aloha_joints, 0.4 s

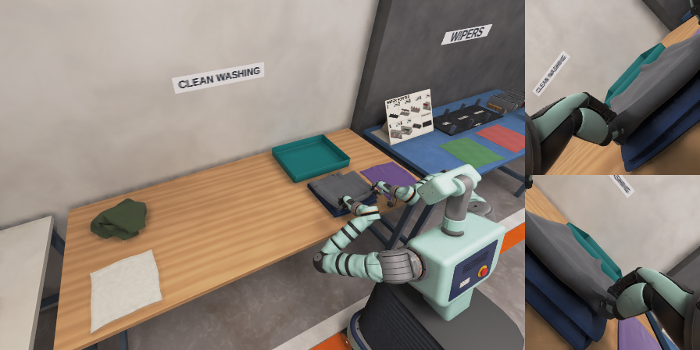R joints 80 58 -63 139 57 -121 131, 526 -111 70, 46 1 -89, 89 1 46, 0, tips 18 35 103, 19 49 106, 7 46 105. L joints 55 35 -36 138 48 -132 105, 523 106 71, 46 0 -89, -89 0 -46, 0, tips 16 -34 103, 18 -48 106, 7 -47 105. Torso joints 117. Base. Camera -119 851 1064, 68 -33 -65, -44 -90 -2
[0.968, 0.616, -0.632, 2.409, 0.830, -2.309, 1.836, 0.01, 0.016, -0.034, 0.103, 0.018, -0.048, 0.106, 0.007, -0.047, 0.105, 1.389, 1.004, -1.098, 2.430, 0.994, -2.112, 2.278, 0.00, 0.018, 0.035, 0.103, 0.019, 0.049, 0.106, 0.007, 0.046, 0.105, 0.117, 0.000, 0.000, 0.000]

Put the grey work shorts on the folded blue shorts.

[0.967, 0.608, -0.623, 2.405, 0.847, -2.318, 1.837, 0.14, 0.013, -0.028, 0.105, 0.018, -0.050, 0.105, 0.003, -0.050, 0.105, 1.395, 1.002, -1.094, 2.425, 1.018, -2.114, 2.273, 0.13, 0.012, 0.029, 0.104, 0.018, 0.050, 0.105, 0.003, 0.050, 0.105, 0.117, 0.000, 0.000, -0.001]
